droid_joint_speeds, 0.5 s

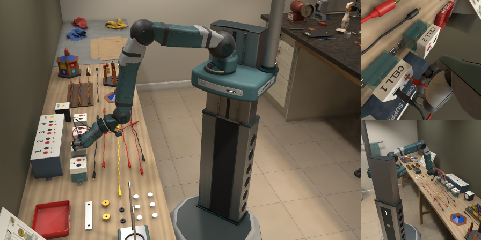R joints 37 70 99 -55 -84, 555 -413 102, 20 -90 -38, 94 28 -17, 0, tips 17 35 105, 19 55 107, 7 45 62. Torso joints 828. Base. Camera 1353 645 947, -72 -47 -50, -55 83 1

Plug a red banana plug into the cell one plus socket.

[0.00, 0.11, 0.03, -0.43, 0.16, 1.00, 0.001, 0.018, -0.015, 0.002, -0.015, -0.014, 0.000, 0.000, 0.000, 0.000, 0.000, 0.000, 0.000]
